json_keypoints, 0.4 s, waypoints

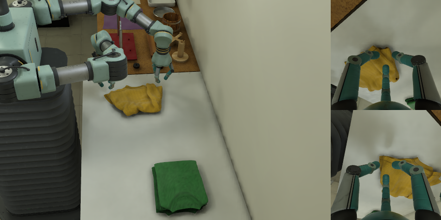R 367 141 875, 5 -3 -100, 100 1 4, 33, tips 0 -24 147, 21 12 147, -21 12 146. L 626 169 875, -1 -5 -100, 100 0 -1, 34, tips 0 24 146, 21 -13 146, -22 -13 146. Base. Camera 380 -1145 1995, 15 69 -71, 99 -15 6
{"right": {"points": [361.3, 145.4, 995.1, 340.3, 141.1, 874.1, 393.1, 141.8, 876.5], "thumb": [0.0, -24.3, 146.7], "index": [21.3, 12.3, 146.7], "middle": [-20.9, 12.4, 146.4]}, "left": {"points": [626.9, 175.2, 995.1, 652.7, 169.1, 875.1, 599.0, 169.1, 875.6], "thumb": [0.0, 24.5, 146.5], "index": [21.4, -12.6, 146.3], "middle": [-21.8, -12.6, 146.3]}, "base": [0.0, 0.0, 0.000]}

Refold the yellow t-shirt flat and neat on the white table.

{"right": {"points": [358.7, 145.3, 994.7, 337.3, 139.6, 873.9, 389.1, 141.6, 875.8], "thumb": [0.0, -23.3, 146.7], "index": [20.3, 11.3, 146.7], "middle": [-20.9, 12.6, 146.4]}, "left": {"points": [629.2, 175.8, 993.8, 653.2, 169.5, 873.8, 604.1, 169.4, 874.0], "thumb": [0.0, 21.4, 146.5], "index": [18.4, -10.6, 146.3], "middle": [-18.8, -10.6, 146.3]}, "base": [0.0, -0.1, 0.000]}
